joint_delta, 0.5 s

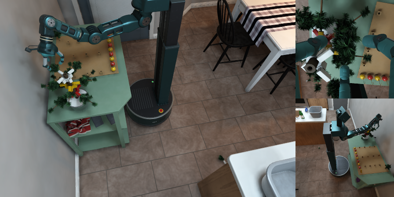R joints -19 83 53 26 -100 142, 658 241 1182, 15 -1 -99, -38 -93 -4, 63, tips 0 -39 152, 35 20 153, -35 20 153. Torso joints 610. Base. Camera 302 1114 2048, -13 -52 -85, -98 21 2

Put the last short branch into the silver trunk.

R453485563499451357482t500508500i492496500m508496500 B500500500
